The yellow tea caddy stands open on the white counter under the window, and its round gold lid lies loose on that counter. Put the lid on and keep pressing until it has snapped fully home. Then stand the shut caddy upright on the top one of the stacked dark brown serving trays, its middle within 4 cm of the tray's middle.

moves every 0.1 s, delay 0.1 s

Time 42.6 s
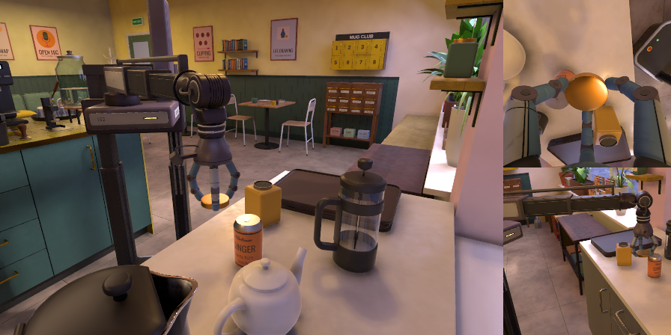C519 R483574416500600500484500599062t500460646i533519646m466519646e468513436

R540500562
R540500562
R540500562501500500500
R539500562
R538500560
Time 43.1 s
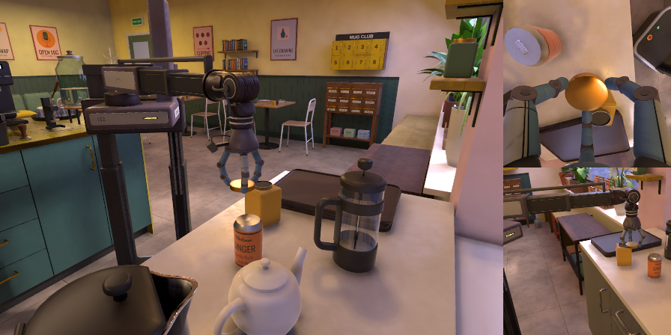C519 R498574439500600500484500599062t500460646i533519646m466519646e481513457

R536500556
R529500546
R522500534
R513500520
hold
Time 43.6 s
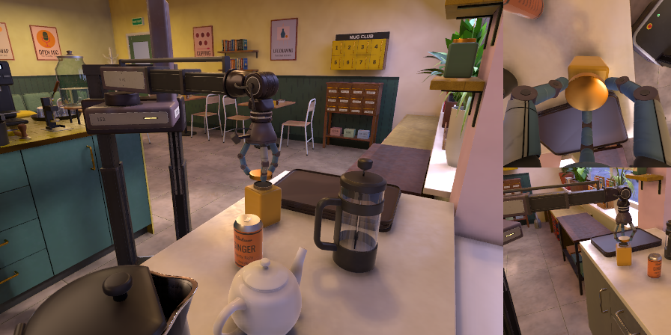C519 R509574457500600500484500599062t500460646i533519646m466519646e490513472

hold
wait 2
R501500500
R502500499
hold
hold
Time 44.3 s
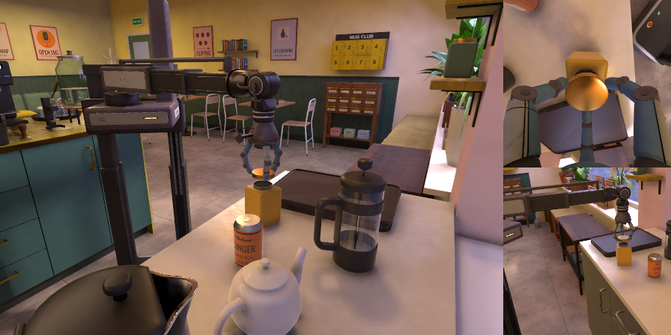C519 R510574457500600500484500599062t500460646i533519646m466519646e491513473

R500500500499500500500
R500500500
hold
hold
R500501500
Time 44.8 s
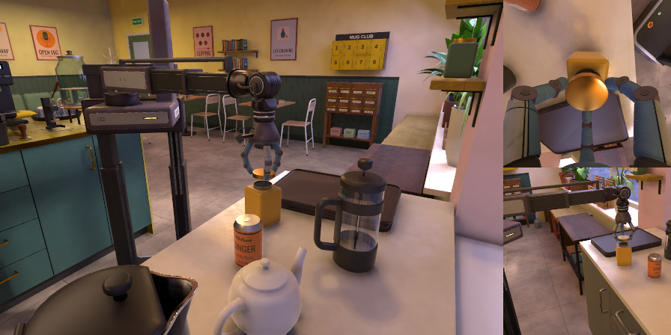C519 R510574457500600500484500599062t500460646i533519646m466519646e491513473

R500505500e500505500
R500513500e500513500
R500521500e500521499
R500525500e500525499
R500523500e500523499
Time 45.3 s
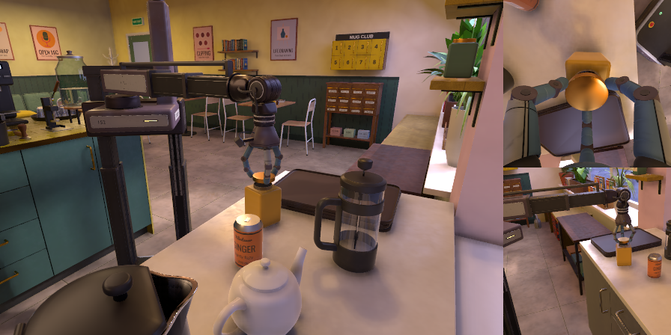C519 R511579457500600500484500599062t500460646i533519646m466519646e491518473

hold
hold
hold
hold
Rt500506499i493496498m508496498
Rt500502500i498499500m502499500
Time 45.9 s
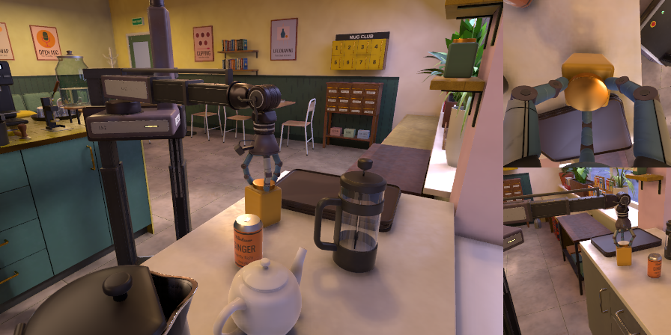C519 R511583457500600500484500599062t500460646i533519646m466519646e491521473

Rt500499500i501500500m499500500
Rt500499500i501501500m499501500
Rt500498500i501501500m498501500
Rt500498500i502501500m498501500
Rt500497500i502501500m498501500
Rt500498500i503502500m498501500
hold
Rm499501500
hold
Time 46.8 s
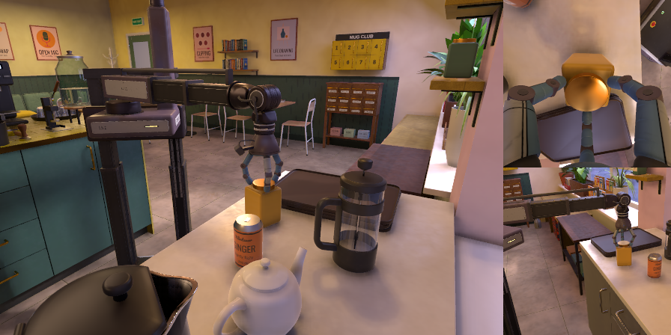C519 R511583457500600500484500599072t500456646i538522646m462522646e491521473

hold
R500499500
R500494500e500494500
R500487500e500487500
R500480500e500481499
R499480500e500480499
R499486500e500486499
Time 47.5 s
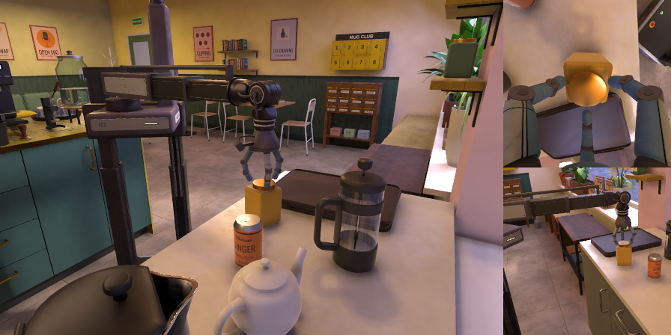C519 R511578457500600500484500599072t500456646i538522646m462522646e491517473

hold
hold
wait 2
Rt500513501i492496501m508496501
Rt500507504i494497503m506497503
Rt500507504i494497503m506497503
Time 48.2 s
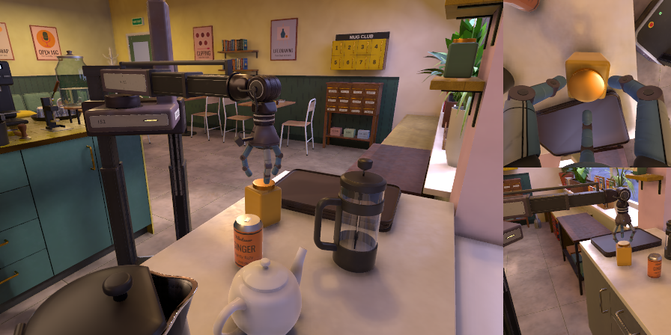C519 R510577457500600500484500599064t500462647i535521647m465521647e491515473

Rt500508503i494496502m506496502
Rt500512501i494496502m506496502
Rt500514499i494496502m506496502
Rt500516498i493496501m507496501
Rt500516496i491495499m509495499
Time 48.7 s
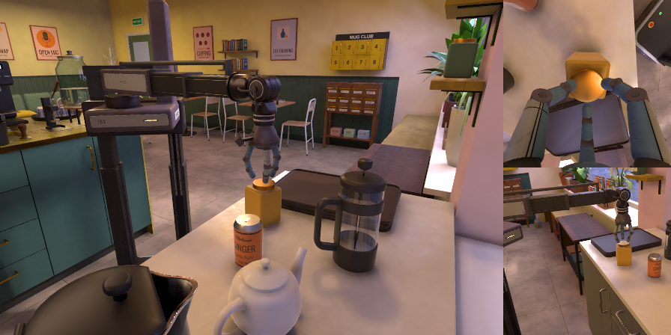C519 R510577457500600500484500599041t500477650i527516651m473516651e491515473

Rt500512497i489494498m511494498
Rt500507498i489494498m511494498
Ri490494498m510494498
Ri490494497m510494497
hold
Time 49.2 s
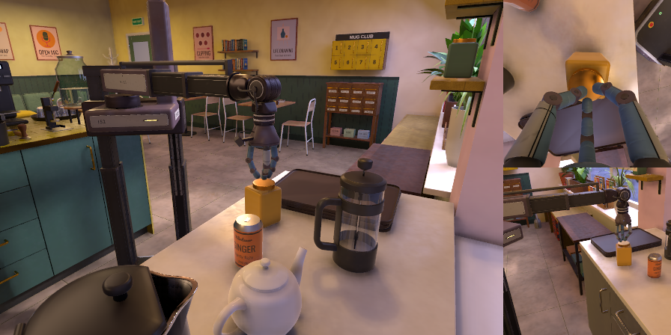C519 R510577457500600500484500599007t500492647i511507648m489507648e491515473

hold
hold
R500504500e500504499
R500509500e500509499
R500513500e500513499
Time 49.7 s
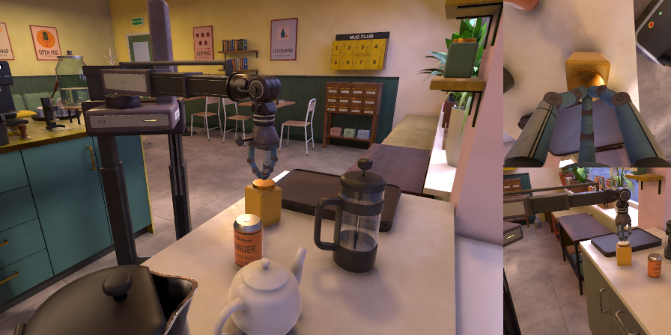C519 R510577457500600500484500599002t500492647i508505647m492505647e491516473

R500511500e500511499
hold
hold
Ri499499500m501499500
Ri498499500m502499500
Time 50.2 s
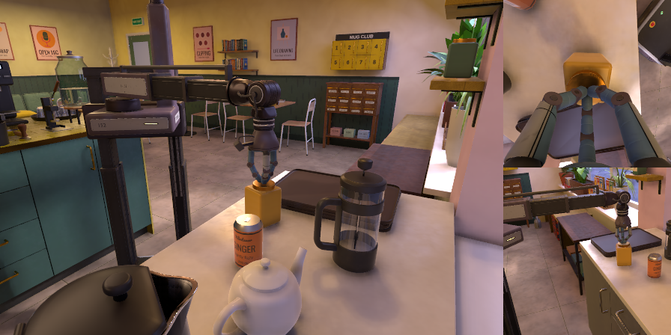C519 R510580458500600500484500599001t500491647i507503647m492503647e491519473

Ri497499500m503499500
Rt500501499i497498499m503498499
Ri496499499m504499499
Rt500502498
R501502498
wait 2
R501502498
Rt500501501i500501500m501501500
Ri499503500m501503500
Ri499504500m502504500
Ri498504500m503504500
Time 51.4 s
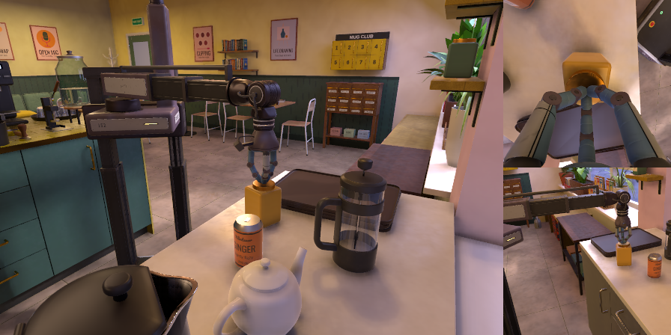C519 R510580457500600500484500599001t500492646i508504646m492504646e491519473

hold
Rt500498501i497502501m504502501
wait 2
Rt500499500i499500500m501500500
hold
Rm502501500
Ri498501500
Rt500500501m503502500
Ri497502501m504502501
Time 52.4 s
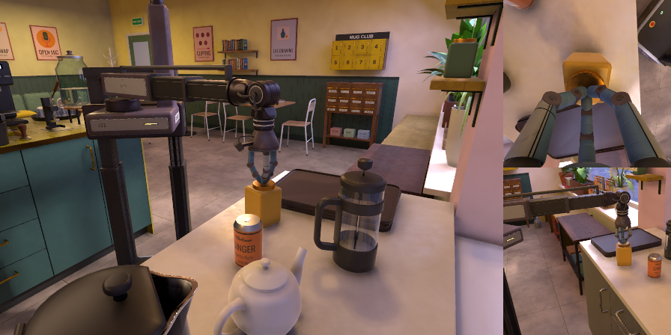C519 R510580458500600500484500599001t500492646i507504646m492504646e491519473

R501502499
R501500499i499500500m501500500
R501495499i499501500m501501500e500493500
R501490498m502502500e500488500
R501487499i498501500e500487500
Rt500500499i499500499m501500499
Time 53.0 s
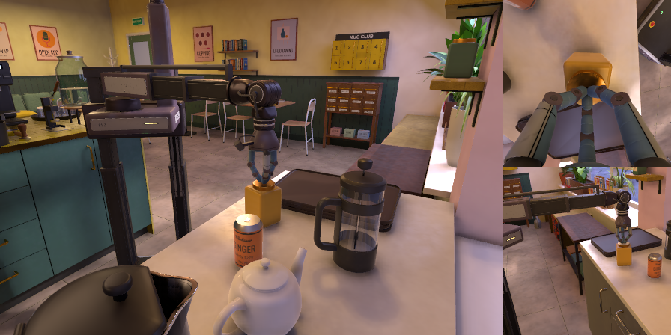C519 R511579457500600500484500599002t500492647i507505647m493505647e491517473

Rm500499499
R500499500
hold
Rt500501500i500499500
hold
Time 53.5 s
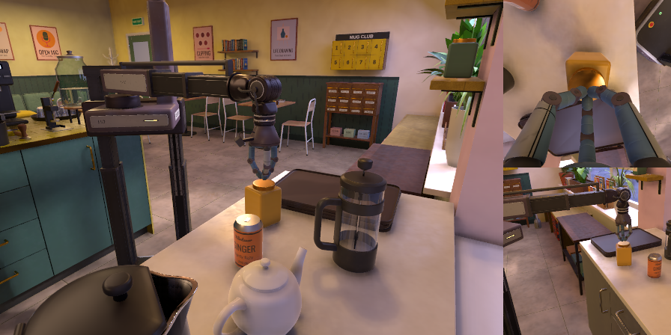C519 R510577457500600500484500599002t500491646i507505647m492505647e491515473

hold
Rt500492499i506504500m494503500
hold
Rt500485503i510506502m490506502
Rt500480504i512506503m488507503
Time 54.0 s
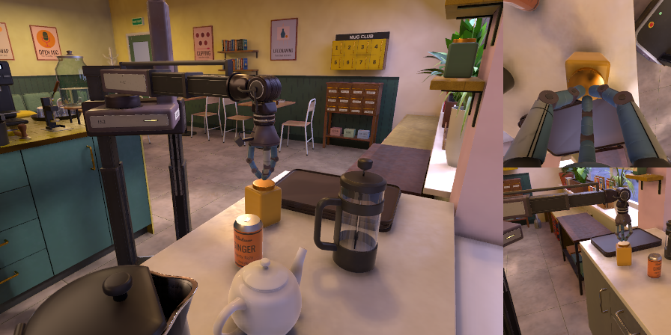C519 R510577457500600500484500599013t500485646i512507647m488507646e491515473

Rt500480504i512507503m488507503
Rt500482501i512507502m488507502
Rt500482500i511507501m488507501
Rt500483499i511506501m489506501
Rt500483498i511506500m489506500
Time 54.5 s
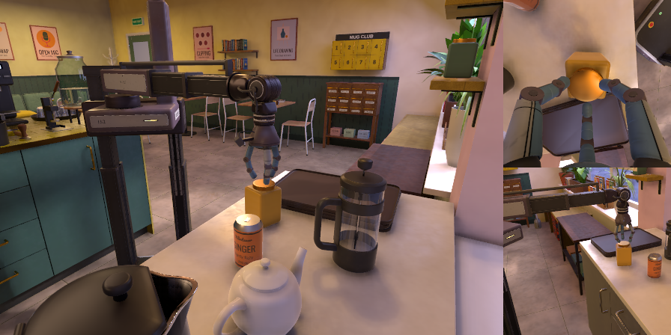C519 R510577457500600500484500599059t500455650i529517650m471517650e491515473

Rt500483498i511506500m489506500
Rt500487497i510506499m489506499
Rt500492498i510506499m489506499
Ri510506498m489506498
Ri510506498m489506498
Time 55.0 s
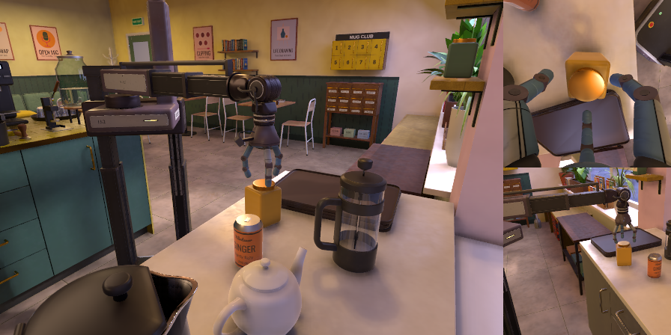C519 R510577457500600500484500599096t500435647i544525650m455526649e491515473

Ri510506497m490506497
R500505500i508505498e500505499
R500513500e500514499
R500524500e500522499
R500531500e500528499
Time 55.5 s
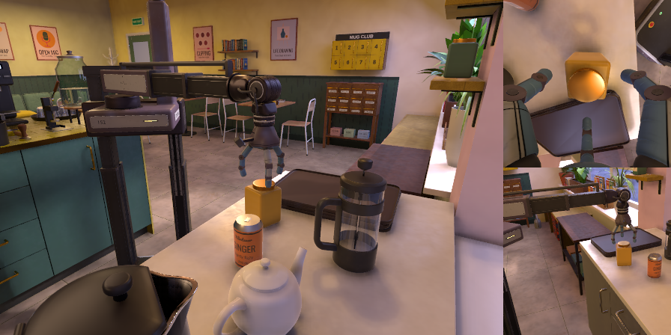C519 R510579457500600500484500599114t500435647i556532647m444532646e491518473

R500534500e500531499
R500533500e500531499
R500526500e500526499
hold
hold
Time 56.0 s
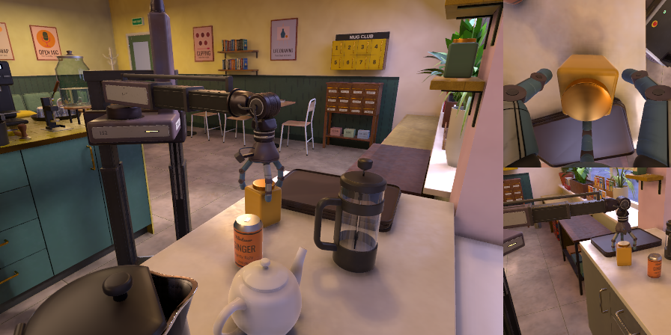C519 R511590457500600500484500599114t500435647i556533647m444532646e491529473

hold
hold
Rt500504500i500499500m502499500
Rt500508500i496498500m505497500
Rt500507500
Rt500503500i496498500m505497500
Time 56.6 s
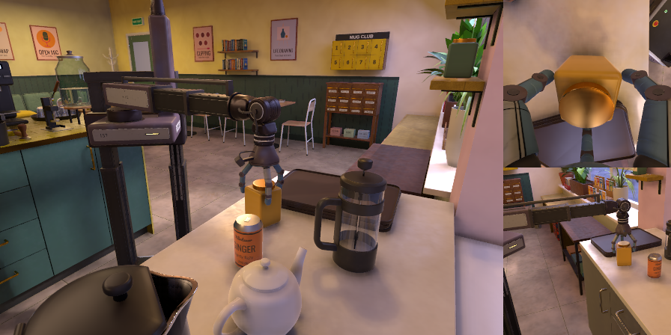C519 R511591457500600500484500599105t500441647i554531647m447530646e491529473

Ri496498500m505497500
Ri496497500m505497500
Rt500501500i496497500m505497500
Rt500503500i496497500m505497500
Rt500504500i496498500m505497500
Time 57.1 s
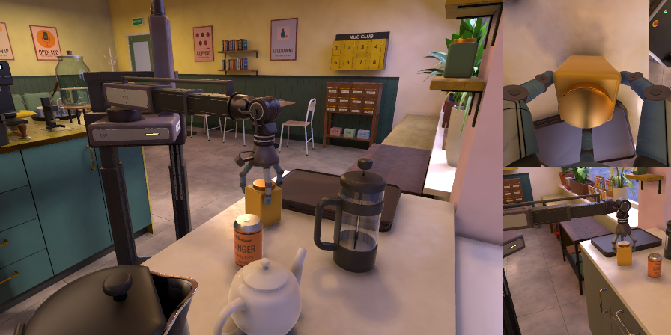C519 R510591457500600500484500599095t500442647i549528647m454526646e491529473

Rt500504500i499500500m505497500
Rt500499500i501500500m505498500
Ri501500500m505498500
Rm504498500
Rt500503500i498499500m501499500
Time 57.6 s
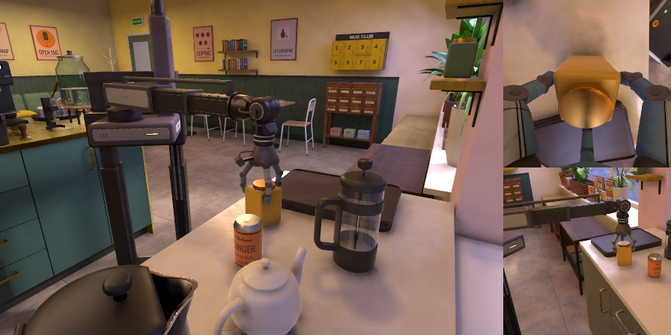C519 R511591457500600500484500599091t500442647i549529647m460523646e491529473

Rt500509500i491495500m507496499
Rt500514500i484491499m513492498
Rt500516499i481489498m517490496
Ri483488498
Rt500514499
hold
Ri483488498
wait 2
R500499500
R500494500e500494499
R500485500e500485499
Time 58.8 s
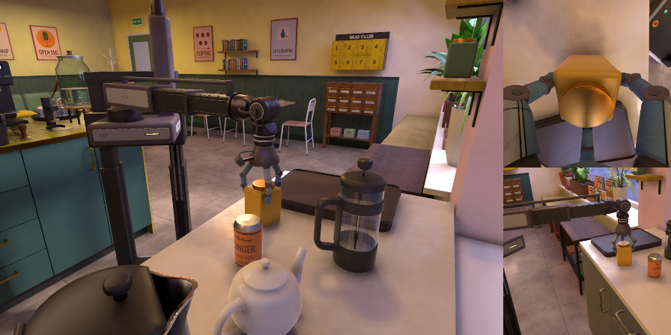C519 R511591457500600500484500599086t500446647i547528647m463522646e491529473

R499475500e500477499
R499467500e500471499
R499464500e500469499
R500466500e500469499
R500472500e500473499
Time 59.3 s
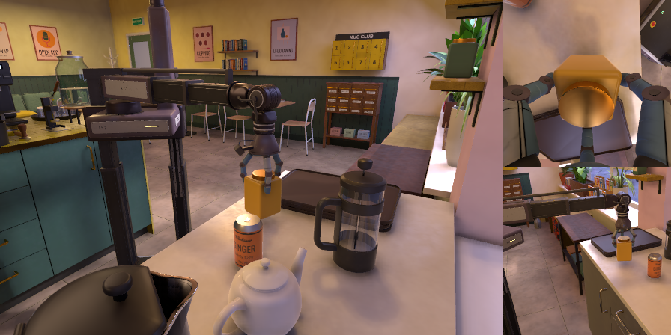C519 R510580457500600500484500599086t500446647i547528647m463522646e491519473

Re500483499
hold
hold
hold
R506500504
R514500509
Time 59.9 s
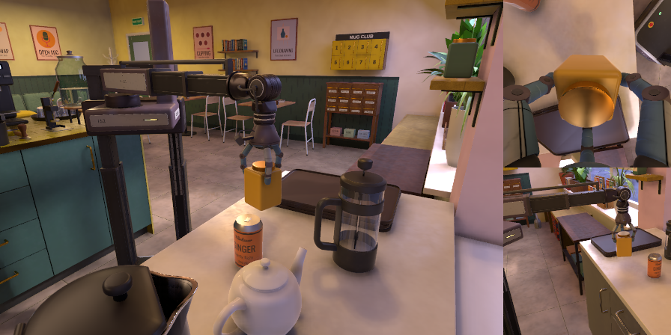C519 R511576457500600500484500599086t500446647i547528647m463522646e491514473

R528500518
R541500526501500500500
R551500533m516492497
R557500537
R560500539
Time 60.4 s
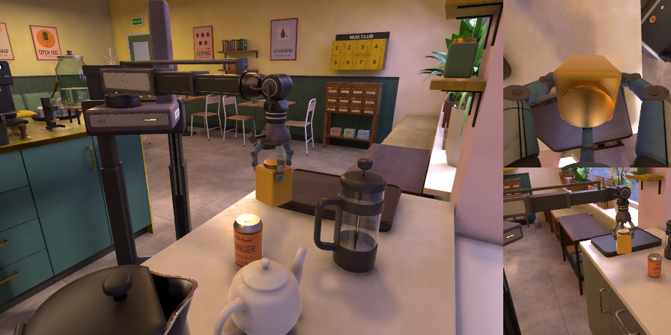C519 R523576465500600500484500599086t500446647i547528647m463522646e505514481

R562500540
R562500539
R562500539
R561500539
R561500540
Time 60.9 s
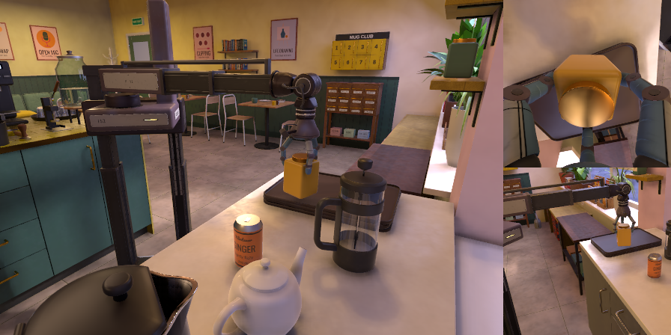C519 R547576480500600500484500599086t500446647i547528647m463522646e527514493

R559500539
R555500536
R545500529
R534500522
R520500513
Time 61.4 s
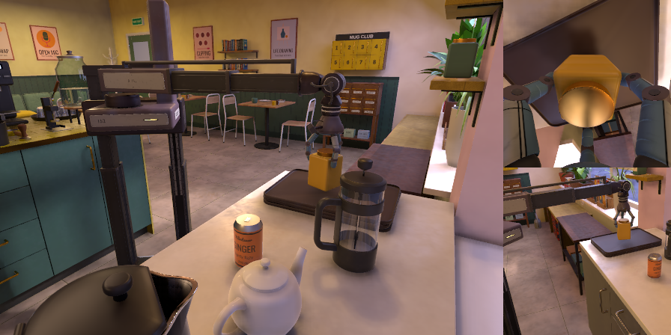C519 R570576495500600500484500599086t500446647i547528647m463522646e547514504

hold
hold
hold
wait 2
R500504500e500506500
R500512500e500514500
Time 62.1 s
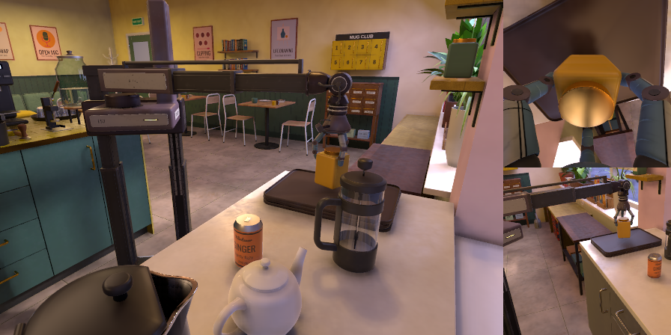C519 R572576497500600501484499599086t500446647i547528647m463522646e549515505

R500521500e500521501
R500524500e500525501
R500520500e499521501
Re499513500
hold
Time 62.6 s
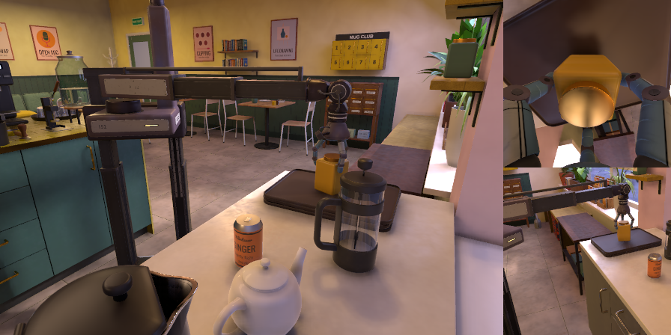C519 R572583497500600501484499599086t500446647i547528647m463522646e549522505

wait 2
R499501500t500511499i486490499m512492497
Rt500504500i495496500m505497499
Rt500499500i501500500m500501500
R500501499500500500500t500499500i501501500m499501500
Rt500499500i502501500m499501500
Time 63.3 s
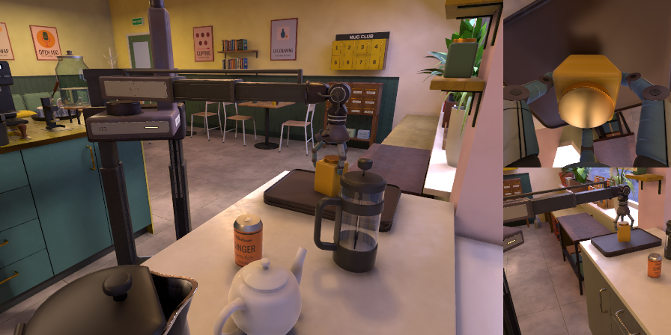C519 R572584497500600500484500599089t500444646i548529647m462523646e549522505

Rt500498500i502501500m498501500
Rt500495500i504502500m494503500
Rt500490500i509504500m484508500
Rm484508500
Rt500496500i505502500
Ri501500500
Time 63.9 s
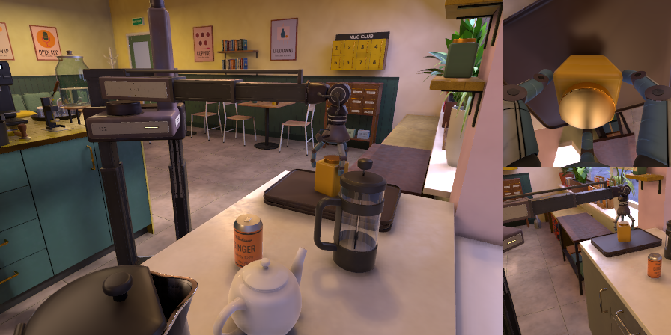C519 R572584496500600500484500599113t500434647i557533647m447531647e549522505

Rt500501500i499499500m498501500
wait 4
R499498500
R499493500e499493500
R500485500e499485500
R500475500e500478500
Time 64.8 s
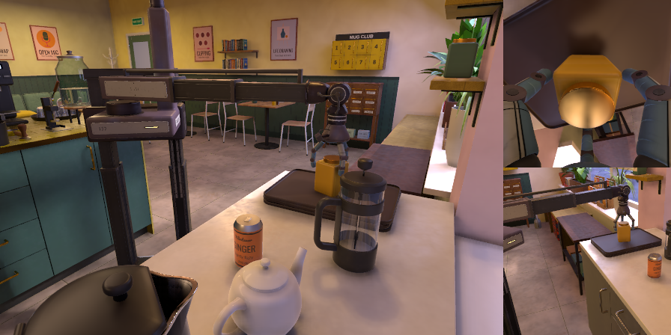C519 R572583497500600500484500599114t500435647i556532647m444533646e549521505

R500466500e500472500
R500462500e500469500
R500462500e500469500
R500462500e500469500
R500462500e500469500
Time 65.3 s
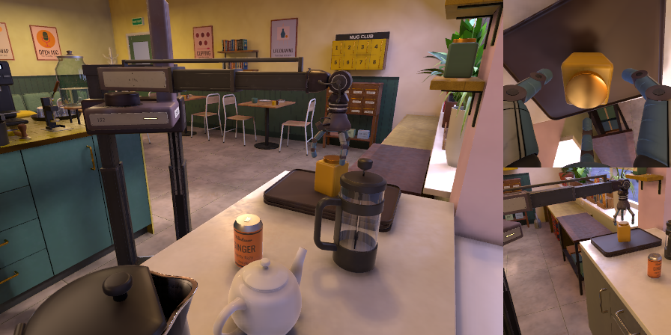C519 R572572497500600500484500599114t500435647i556532647m444533646e549509505

R500463500e499469500
R499468500e499469500
R499476500e499477500
hold
hold
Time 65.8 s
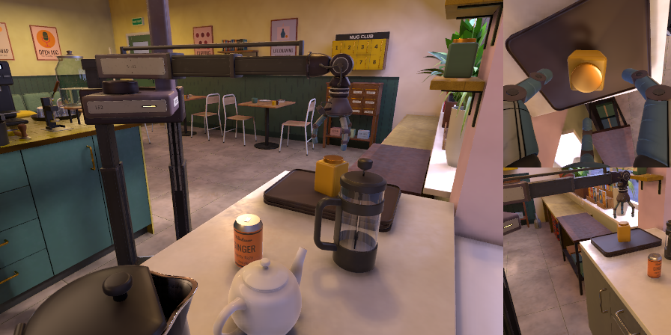C519 R572561497500600500484500599114t500435647i556532647m444533646e549499505

hold
hold
R500500500
hold
hold
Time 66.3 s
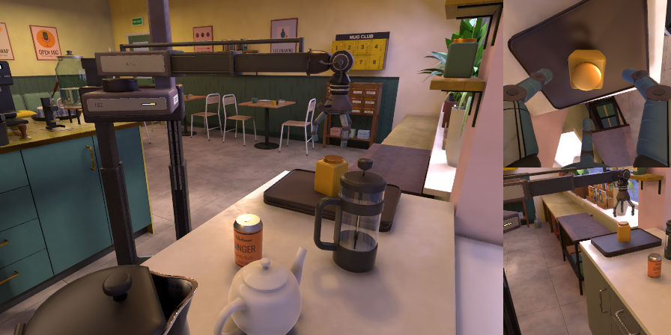C519 R572560497500600500484500599114t500435647i556532647m444533646e549498505

hold
hold
hold
hold
hold
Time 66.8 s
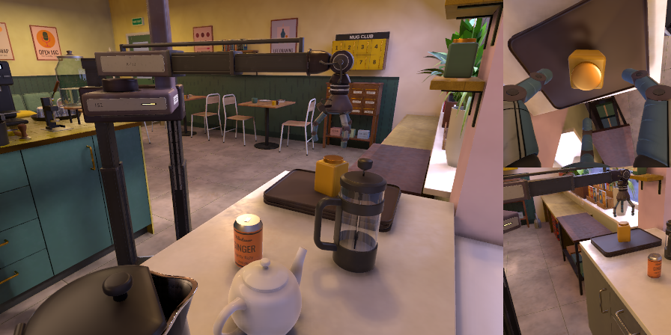C519 R572560497500600500484500599114t500435647i556532647m444533646e549498505

done
